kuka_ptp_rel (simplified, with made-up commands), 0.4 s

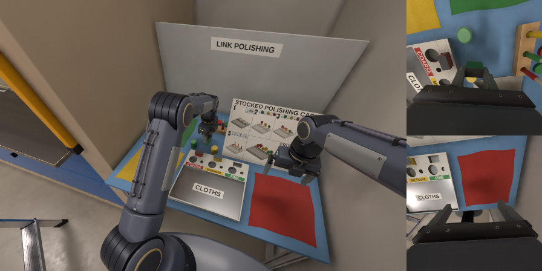R joints -38 17 -22 106 -14 64 24, 400 -141 223, 0 0 -100, 0 -100 0, 110. L joints -14 55 -21 66 -3 61 79, 605 190 85, 0 0 -100, 97 -24 0, 39. Torso joints 524. Base. Camera 49 26 718, 65 22 -73, 32 -95 0

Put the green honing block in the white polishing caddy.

L: PTP_REL {A1 -2.74, A2 -4.08, A3 1.65, A4 3.96, A5 -2.33, A6 0.77, A7 -5.85}
L: GRIP(29.4)
